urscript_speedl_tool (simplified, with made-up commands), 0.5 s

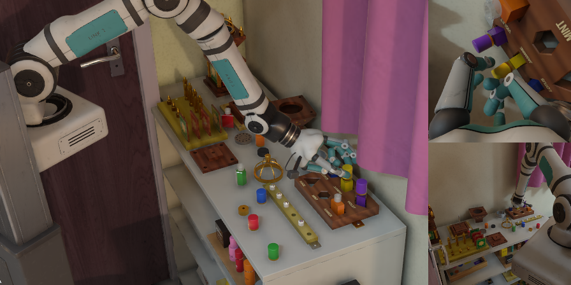R 247 1029 1384, 80 56 -20, 6 26 96, 30, tips 0 -27 147, -22 7 87, -9 -14 111, -15 21 147, -39 -13 146. Base. Camera 1115, -4 55 83, 100 8 0

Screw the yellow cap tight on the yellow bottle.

speedl(in_tool([0.000, -0.006, 0.003, -0.64, -0.24, -0.45]), a=5)
rq_move(203)
set_thumb([0.000, 0.000, 0.000])
set_index([0.000, 0.000, 0.000])
set_middle([0.000, 0.000, 0.000])
set_ring([0.000, 0.000, 0.000])
set_little([0.000, 0.000, 0.000])
set_base([0.000, 0.000, 0.000])
